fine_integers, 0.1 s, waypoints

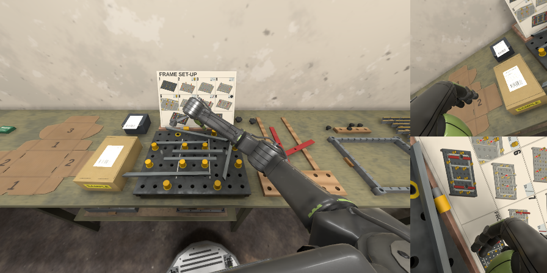R 636 -100 927, 4 -40 -91, 100 9 0, 30, tips 15 24 124, 24 69 125, 6 70 125, -10 40 66, -22 39 60. L 303 432 1178, 0 0 -100, -100 0 0, 96, tips 15 12 123, 21 -106 124, 4 -106 125, -13 -107 122, -28 -104 102. Base. Head -10 45. Camera 102 -11 1390, 70 -13 -71, -18 -98 0
63554,-10029,92745,18934,20699,-3963,3029,1489,2428,12435,2374,6932,12525,621,6982,12550,-1025,4026,6601,-2163,3907,5973,30281,43201,117847,22219,-22204,-8,9600,1507,1199,12309,2111,-10566,12423,398,-10619,12530,-1255,-10690,12154,-2814,-10437,10222,0,0,0,-1762,7841

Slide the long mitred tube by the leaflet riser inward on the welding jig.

63631,-9421,92719,20028,20437,-3655,3029,1491,2478,12431,2380,6845,12522,616,6952,12548,-1034,4049,6460,-2091,3897,5929,30273,43180,117860,22222,-22179,-10,9600,1503,1195,12310,2112,-10563,12425,398,-10616,12531,-1257,-10692,12153,-2817,-10435,10224,30,-58,-3,-1751,7843
